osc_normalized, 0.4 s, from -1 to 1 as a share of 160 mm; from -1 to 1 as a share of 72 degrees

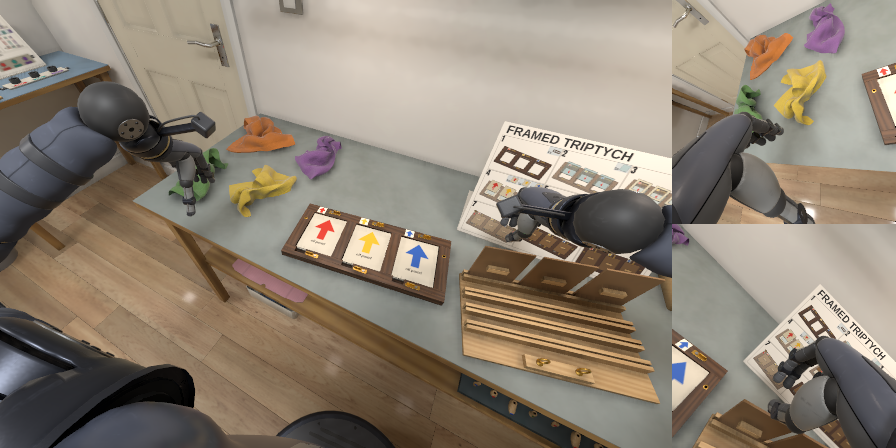R 566 -172 202, 17 2 -98, 98 10 17, 20, tips 15 29 124, 23 64 125, 6 65 125, -10 40 66, -21 39 59. L 423 436 227, -14 -6 -99, -90 -40 15, 96, tips 15 12 123, 21 -106 124, 4 -106 125, -13 -107 122, -28 -104 102. Base. Camera 123 27 613, 62 23 -75, 35 -94 0

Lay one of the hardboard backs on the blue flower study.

[-0.002, -0.006, -0.070, 0.000, 0.000, 0.000, 0.59, -0.001, 0.008, 0.000, 0.000, 0.008, 0.000, 0.000, 0.000, 0.000, 0.000, 0.000, 0.000, 0.000, 0.000, 0.000, 0.000, 0.000, 0.000, 0.000, 0.000, 0.000, -1.00, 0.000, 0.000, 0.000, 0.000, 0.000, 0.000, 0.000, 0.000, 0.000, 0.000, 0.000, 0.000, 0.000, 0.000, 0.000, 0.001, 0.000, -0.001]
